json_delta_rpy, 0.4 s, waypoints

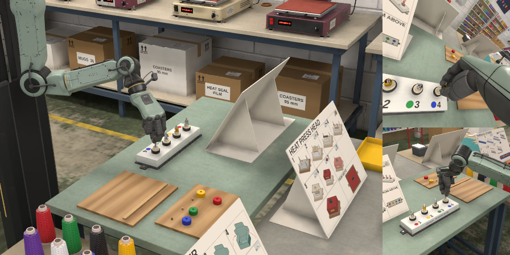R 466 129 101, 0 0 -100, 94 -34 0, 3, tips 19 44 149, 31 65 150, 8 67 150, -13 50 71. Base. Camera 1587 -1248 988, -52 74 -43, 82 57 -2

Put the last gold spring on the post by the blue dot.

{"arm": {"position": {"x": 0.2, "y": 0.0, "z": -7.0}, "rotation": {"roll": 0.0, "pitch": -0.1, "yaw": 0.0}, "grip": 0.00, "thumb": {"thumb_x": 1.1, "thumb_y": 5.9, "thumb_z": -2.0}, "index": {"index_x": 0.0, "index_y": -3.0, "index_z": 0.0}, "middle": {"middle_x": -0.3, "middle_y": -3.6, "middle_z": -1.8}, "ring": {"ring_x": 0.0, "ring_y": 0.0, "ring_z": -0.1}}, "base": {"forward": 0.1, "left": 0.0, "turn_left": 0.0}}
